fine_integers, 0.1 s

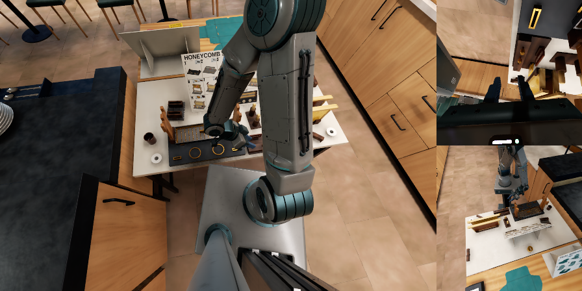R 301 61 958, 12 -69 -71, 89 39 -22, 34. Base. Head 8 66. Camera -17 159 1598, 40 6 -91, 14 -99 0
30138,6078,95771,12900,21678,-7836,3361,0,0,0,1394,11504

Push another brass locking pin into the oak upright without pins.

30751,5331,93057,12254,19044,-8224,3361,-9,1,3,1367,11480
